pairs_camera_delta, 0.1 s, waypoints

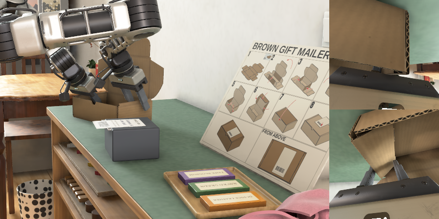R -78 -15 1492, 32 80 51, -72 -15 68, 50. L -218 -14 1634, 45 66 61, -72 -14 68, 12. Base. Camera 340, 1 -98 -20

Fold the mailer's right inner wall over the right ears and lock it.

R: position x=+6 y=+16 z=+0 rotation rx=+4.0 ry=+0.9 rz=-3.8 grip=-22 | L: position x=+1 y=+11 z=+6 rotation rx=+1.3 ry=-0.4 rz=+0.0 | base forward=+0 left=+0 turn_left=+0.0
